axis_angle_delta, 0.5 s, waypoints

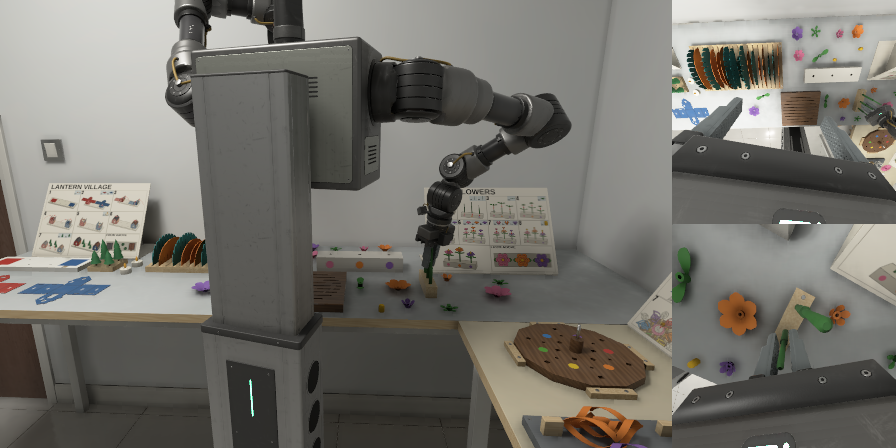R 387 -272 82, 12 17 -98, 81 -58 0, 16. L 471 228 543, 0 0 -100, 0 -100 0, 110. Base. Camera -741 -369 474, 92 32 -24, 32 -95 -1

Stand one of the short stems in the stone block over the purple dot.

right position: -0.1 0.0 1.9; gripper: 0.6
left position: 0.0 0.0 0.0
base: 0.0 0.0 0.0
